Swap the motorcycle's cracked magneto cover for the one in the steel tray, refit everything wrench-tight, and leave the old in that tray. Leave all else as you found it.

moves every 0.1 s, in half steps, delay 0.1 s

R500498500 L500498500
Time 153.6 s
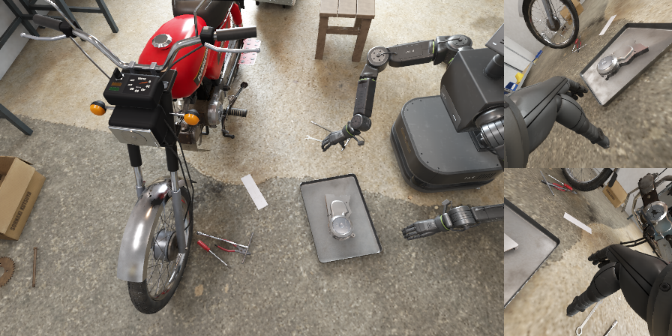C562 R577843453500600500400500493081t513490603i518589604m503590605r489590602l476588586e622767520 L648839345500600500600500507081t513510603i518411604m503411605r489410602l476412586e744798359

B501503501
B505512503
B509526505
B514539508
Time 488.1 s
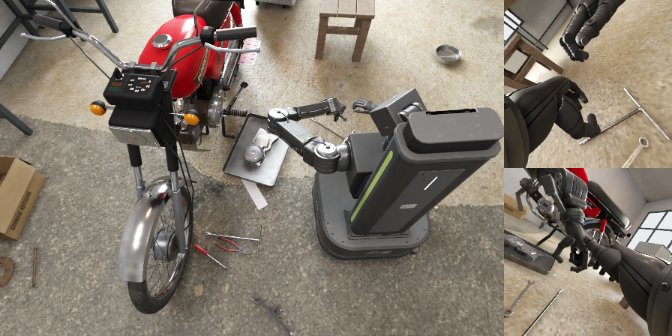C562 R611840502437576517436437544000t554580567i519568588m504570593r489566589l474558576e710796446 L589848503500600500439499421014t514479590i514442591m505464562r491467556l482467550e508786455

B506502539
B507503547
B507503554
B508503560
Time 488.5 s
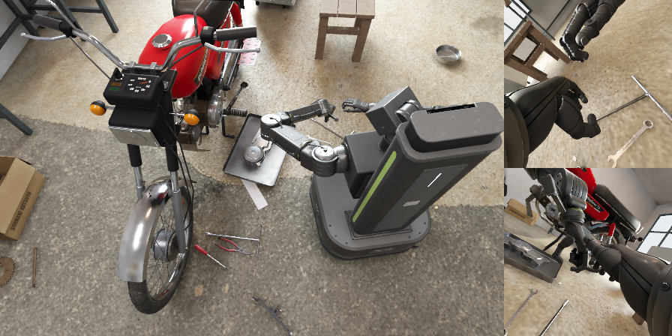C562 R596840504435576510432437537000t554580567i519568588m504570593r489566589l474558576e701796459 L575848503500600499448499415014t514479590i514442591m505464562r491467556l482467550e499786446

B509503566
B510504572
B511505576
B511505580
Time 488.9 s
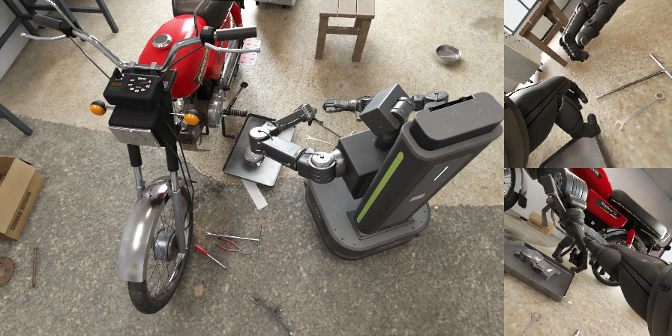C562 R572840504435576497426437524000t554580567i519568588m504570593r489566589l474558576e683796479 L551848499500600499464499407014t514479590i514442591m505464562r491467556l482467550e487786429

B511505583
B512505586
B512505587
B512505588
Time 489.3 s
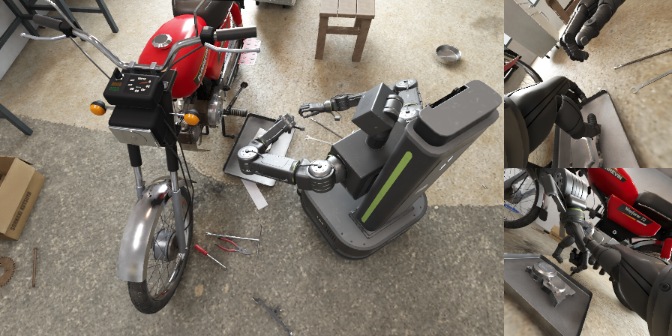C562 R541840497437576482423437506000t554580567i519568588m504570593r489566589l474558576e655795499 L522848487500600499487499401014t514479590i514442591m505464562r491467556l482467550e476786405

B512505587
B512505587
B512505585
B511505583
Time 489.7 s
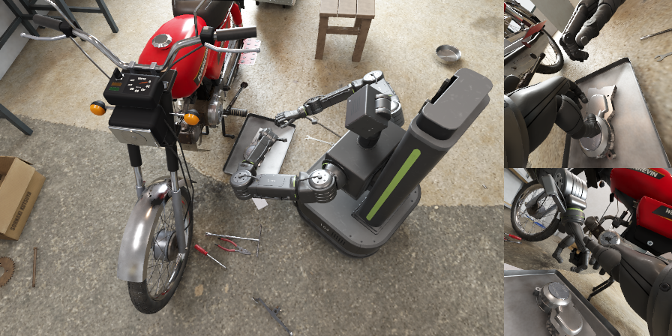C562 R514840485443576469423437489000t554580567i519568588m504570593r489566589l474558576e621795513 L498848471500600500509499400014t514479590i514442591m505464562r491467556l482467550e471786377

B511504579
B510504575
B510504570
B509504565
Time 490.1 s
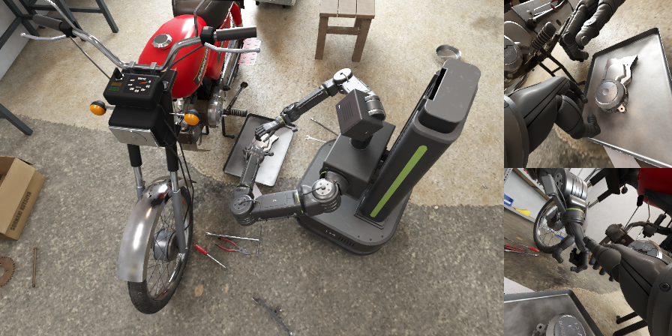C562 R488840463453576455429437469000t554580567i519568588m504570593r489566589l474558576e588795517 L475848445500600500535499406014t514479590i514442591m505464562r491467556l482467550e473786351

B508503560
B507503553
B506502546
B506502538
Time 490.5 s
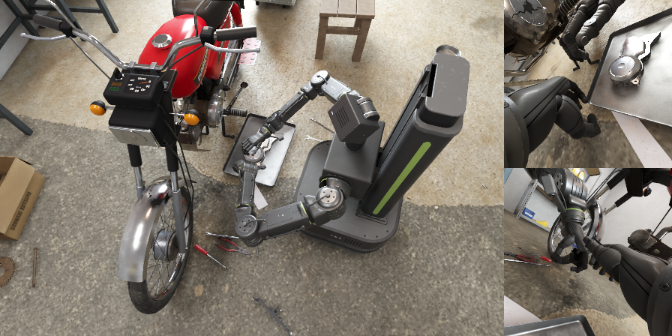C562 R473840444461576447435437457000t554580567i519568588m504570593r489566589l474558576e562795515 L464848425500600500551499414014t514479590i514442591m505464562r491467556l482467550e479786331

B505501531
B503501522
B502501514
hold
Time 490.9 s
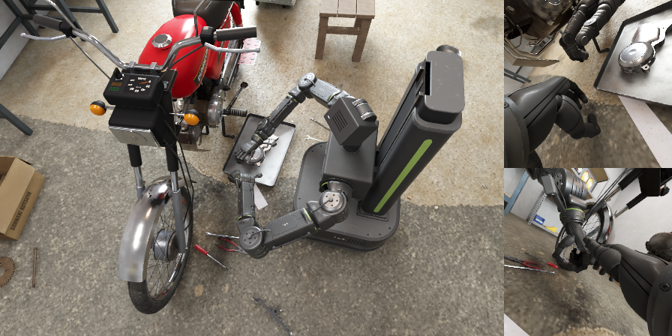C562 R467840434466576444439437451000t554580567i519568588m504570593r489566589l474558576e549795513 L460848413501600500558499419014t514479590i514442591m505464562r491467556l482467550e483786322

hold
hold
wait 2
Lt500502504i499497505
Lt500510511i498487512
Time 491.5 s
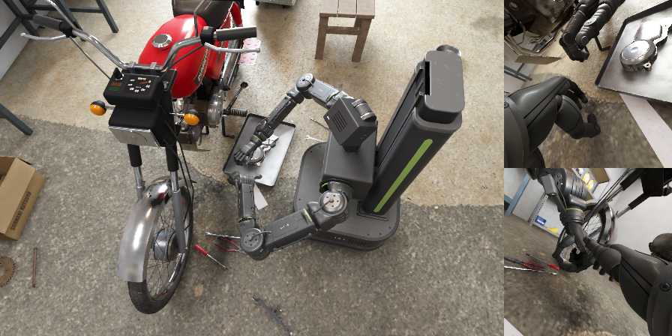C562 R466840432467576444440437451000t554580567i519568588m504570593r489566589l474558576e548796512 L459848412500600500559499419014t514479590i514442592m505464562r491467556l482467550e483786321

Lt501522514i499476513
Lt499526509i500476507
Lt499521503i501483500
Lt498511499
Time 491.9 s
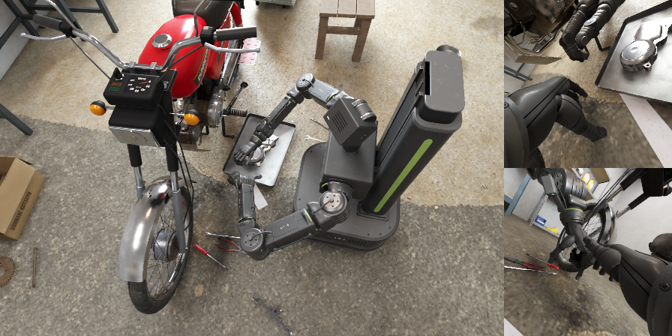C562 R466840432467576444440437451000t554580567i519568588m504570593r489566589l474558576e548796512 L459848412500600500559499419050t514503605i513416605m505464562r491467556l482467550e483786321

Lt499505499i500496499
hold
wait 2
Rt506492505i500502506m500497499r500499500
Rt510468520i498509514m500484494r500491497l500496499
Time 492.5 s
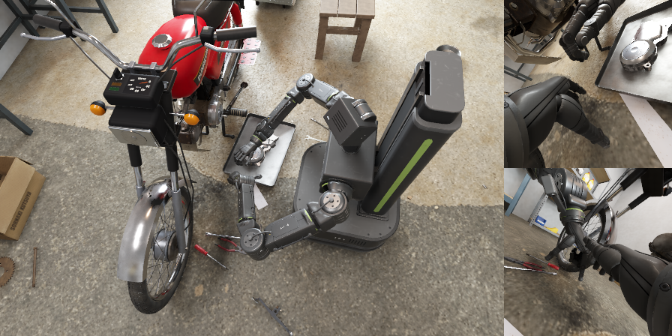C562 R466840432467576444440437451000t554580567i519568588m504570593r489566589l474558576e548796512 L459848412500600500559499419061t513510603i513411604m505464562r491467556l482467550e483786321

Rt495442533i495516515m500473484r501477487l502489496
Rt464425532i494517509m501472475r502471477l506478484
Rt454441519m501482477r502479473l507479478
Rt464460504i498504500l507488481
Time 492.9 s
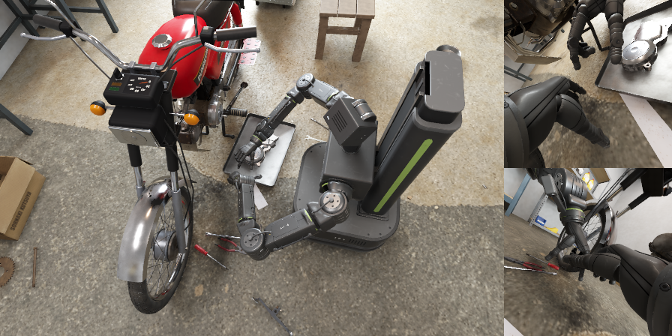C562 R466840432467576444440437451024t553529599i515585604m504545578r490544577l475546571e548796512 L459848412500600500559499419061t513510603i513411604m505464562r491467556l482467550e483786321

Rm500497493r501497491
Rt491492498m500499497r500499495l502500495
Rt494497499r500499497l501499497
Rt496502501i500498501l501499498 Lt500499500i500501500
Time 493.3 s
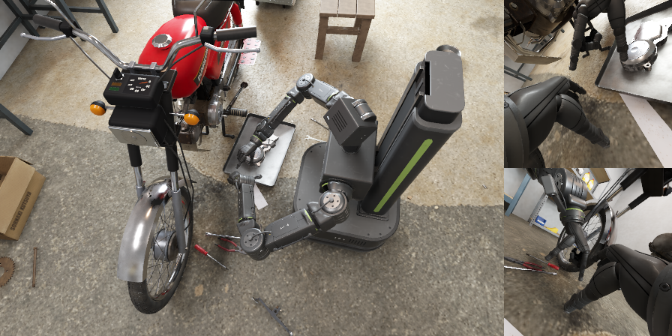C562 R466840432467576444440437451060t517490604i513589604m505537563r492534558l481534552e548796512 L459848412500600500559499419061t513510603i513411604m505464562r491467556l482467550e483786321

R507488514499502504500 L500496506498504506500t500494501i500507502
R514474533498506511500 L501492514494508513500t500489501i500511501
R522454559494512522500 L502488525489514522500t500485501i500515501
R531442580493516529500 L504484535486518528500t500487500i500512500
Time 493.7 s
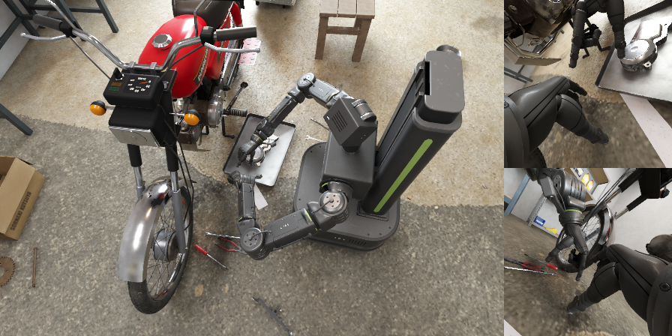C562 R467839434464575444441435452057t513492604i513587605m505537563r491534556l482533550e550796513 L459847413498600498558500418052t513505604i513417605m505464562r491467556l482467550e483786322

R536432593492516533500 L503482540484522534500t500488500i500512500
R538428597491518535500 L504482541482522535500t500487500i500512500
R536428598490518536500 L504484541483524538500i500508500r500500499
R535428600490518536500 L503484542483524538500t500502500i500501500r500499500
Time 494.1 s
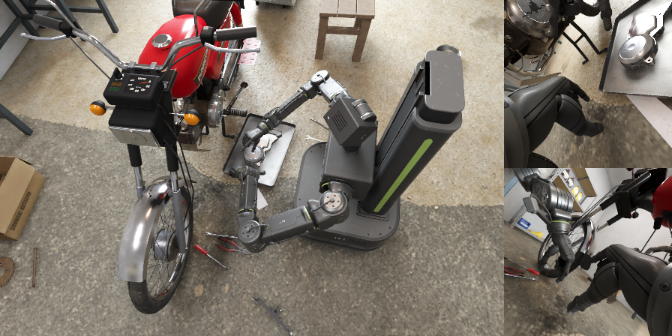C562 R472828449447565445449424460057t513493604i513587605m505537562r491534556l482533550e567797518 L459845419480597491548502412027t513489605i513434605m505464562r491467556l482467550e481785329

R532430603491518537500 L503482542483524538500t499500500i500503500
R530434606491518537500 L503482542482524535500t500493499i501509499
R524440609491518537500 L504484541482522535500t502470492i503528491m500500498r500500498l501500498e491484553
R517448614491518535500 L503484540482522535500t500498500i499500500m499500500r500501500l501500500
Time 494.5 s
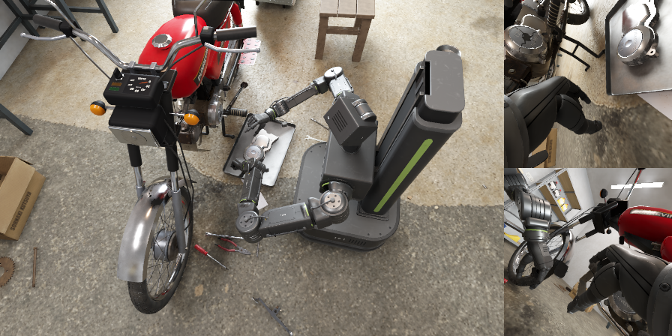C562 R477816466430549448462413469057t513493604i513587605m505537562r491534556l482533550e582794520 L459842426457589485534501406021t513485605i513439605m505464562r491466556l482467550e479784338

R508460619491520535500 L503484540483522538500t500505501i499492502m500500501
R498470623491518535500 L503484540483524538500t499513503m500500501r500500501l500500501
R490482627492518533500 L503486540481524537500
R483494626492516530500 L503484540482524535500
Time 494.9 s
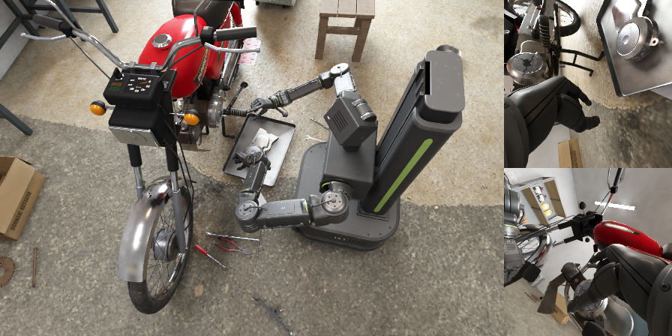C562 R478808486417531454477405477057t513493604i513587605m505537562r491534556l482533550e587791521 L458839433438576483522497403015t513480604i513441605m505464563r492467555l482467550e478781347

R468502621492516527500 L503486540482524535500
R454506614493514526500 L501484538484524536500
R429508584494512522500 L501486538484524536500
R404506546 L501486538484524536500
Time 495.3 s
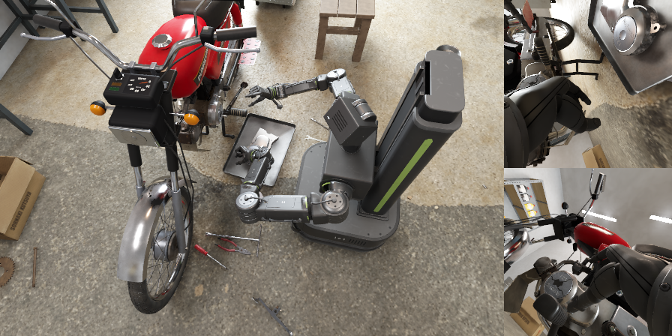C562 R473807507409515460492402482057t513493604i513587605m505537562r491534556l482533550e581798518 L458836440421560486509489401018t513482605i513440606m505463563r492466556l482467550e478780355

R399506512498506506500 L501486538481524537500e506482551
R409502495 L501486538481524537500
R438500491 L501484538481522537500
R467500492 L501486538484522536500e508494536
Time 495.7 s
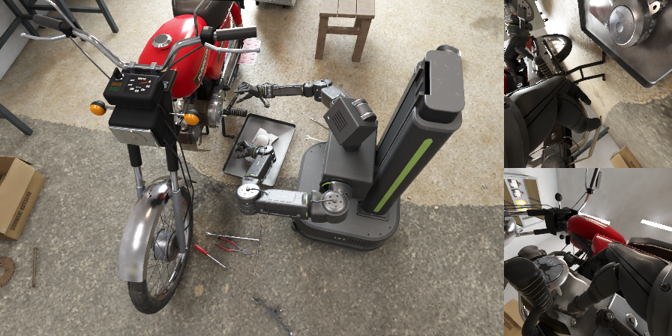C562 R460808513407508463497401484057t513493604i513587605m505537562r491534556l482533550e565806513 L458834446410543492500481402018t513482605i513440606m505463563r492466556l482467550e479777362

R487498497500500500500 L500484537484524536500e509510529
L498486536482524535500e508520518
L500486537482524535500e508526512
L498486536482524535500e508526512
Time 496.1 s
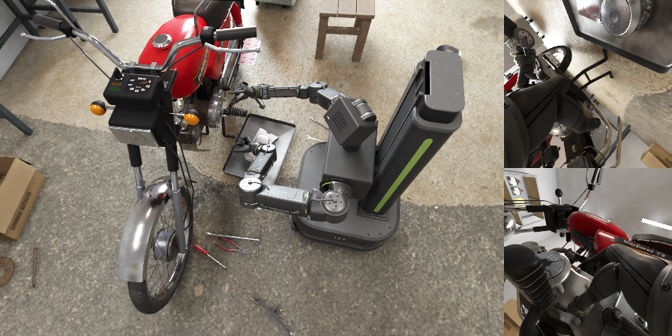C562 R454808512407508464497401485057t513493604i513587605m505537562r491534556l482533550e560806511 L457831452403522501492470405018t513482605i513440606m505463563r492466556l482467550e480777368

L498486536484524536500e508526509
L498484536483524538500e508514515
L500486537483524538500e508510518
L497486537481524537500e507508514
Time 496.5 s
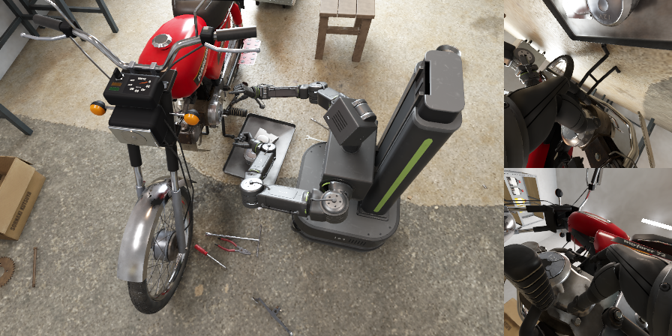C562 R454808512407508463497401484057t513493604i513587605m505537562r491534556l482533550e560806511 L457828460401500515487456411018t513482605i513440606m505463563r492466556l482467550e481781369

L494486537482524535500e506516508
L491484537482524535500e506518505
L476482540485522535500e506512508
L456482541485520532500e508514509
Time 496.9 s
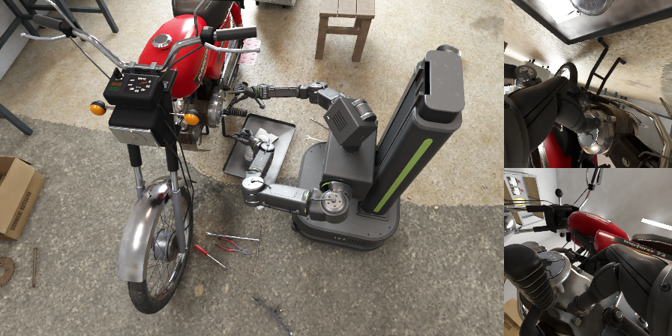C562 R454808512407508463497401484057t513493604i513587605m505537562r491534556l482533550e560806511 L456825467406482529485444419018t513482605i513440606m505464563r492466556l482467550e482783372

L439484537489516525500e508512509
L434488527e508516507
L449492516e506514502
L471496506
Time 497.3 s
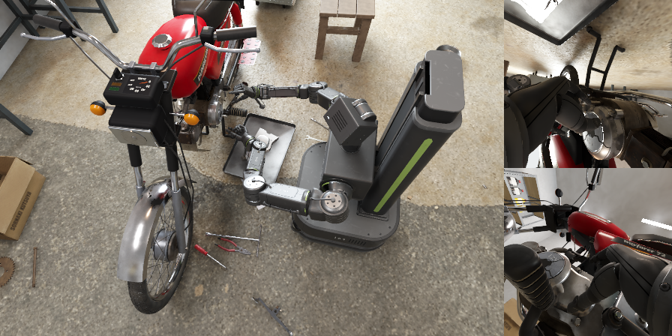C562 R454808512407508463497401484057t513493604i513587605m505537562r491534556l482533550e560806511 L447822474413470540487436424018t513482605i513440606m505464563r492466556l482467550e484785373

hold
hold
hold
R487500499i500499500 L487498502e503508503
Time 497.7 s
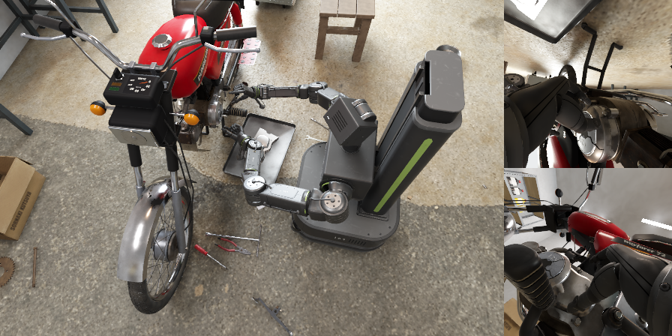C562 R454808512407508463497401484057t513493604i513587605m505537562r491534556l482533550e560806511 L444822475414470541487436425018t513482605i513440606m505464563r492466556l482467550e484786373

R471500496 L471496506e507520501
R451500495 L452496509e512528505
R443500492500502500500 L444494509e514530512
R446498495t500501500 L447494509e514524515
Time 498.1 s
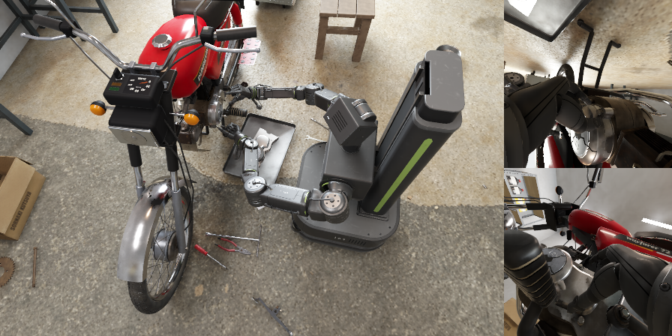C562 R448808511407508463498401485056t513493604i513586605m505537562r491534556l482533550e556807509 L438821476414470540487436425018t513482605i513440606m505464563r492466556l482467550e485789374

R456498499 L457494507e512516513
R470496501 L469496505e511518515
R482498500 L480496504e509512511
R490498499 L490498502e508510507
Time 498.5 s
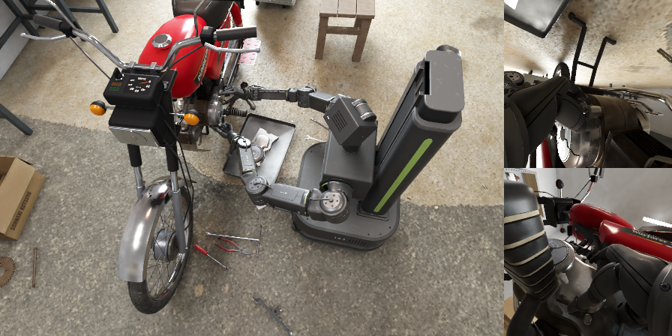C562 R441808511407508464498401485055t513494604i513586605m505537562r491534556l482533550e546806505 L431821477414470540487436425018t513482605i513440606m505464563r492466556l482467550e487792376

Rt499500500
hold
L498498499
Rt497500500
Ri499499500
Rt496500500
Lm500500501
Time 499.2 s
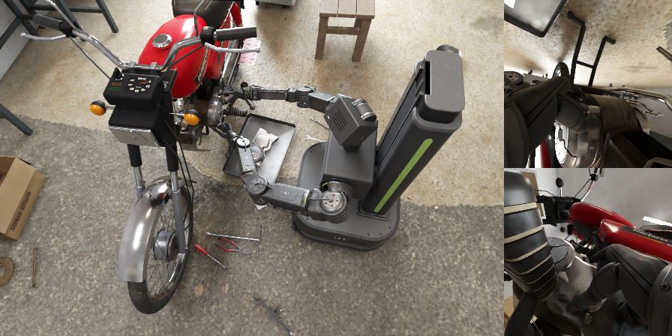C562 R441808511407508464497401485056t514493604i513586605m505537562r491534556l482533550e545806505 L430821477414470541487436425018t513482605i513440606m505464562r492466556l482467550e488793376

Rt497506501i499492501 Lt500494500i500506500
Rt498506500
Li500506500
Rt498506500i499492501 Lt500495500i501507500
Rt498507501i499492501 Lt500496500i501506500
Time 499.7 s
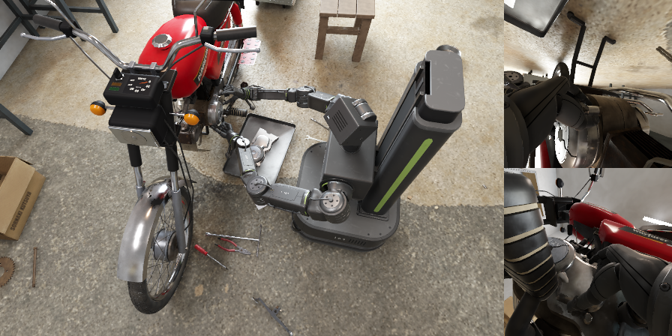C562 R441808511407508464497401485053t514494604i513584605m505537562r491534556l482533550e545806505 L430821477414470541487436425009t513476605i513446606m505464562r492466556l482467550e488793376

Rt498508501 Lt500496500i501507500
Ri500497501 Lt501491497i502512496
Ri499497501 Lt503471487i505530484m500500498r500500498l500500498
Rt497507500 Lt507457472i510542467m500500497
